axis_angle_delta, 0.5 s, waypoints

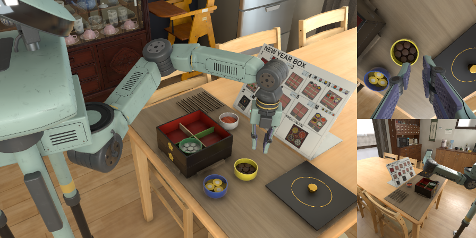R 712 -51 860, -1 0 -100, 86 -52 -1, 21. Base. Camera 241 -670 1523, 25 76 -60, 94 -34 -3

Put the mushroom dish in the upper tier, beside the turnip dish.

position: 0.2 -0.3 -9.6; rotation: -0.10 -0.66 -0.74 0.5
base: 0.0 0.0 0.0
